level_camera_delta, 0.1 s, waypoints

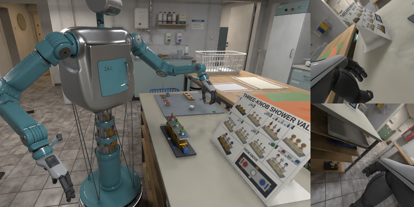R -337 539 526, 0 100 0, 80 0 -60, 96, tips 15 -12 123, 21 106 124, 4 106 125. L 345 413 1124, -1 100 0, -63 -1 78, 34, tips 15 -22 124, 24 -71 126, 7 -71 125. Base. Camera 1337, 0 36 93, 100 -1 0

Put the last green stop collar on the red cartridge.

L550525558500477499499t500499500i500501500m500500500 B500500500
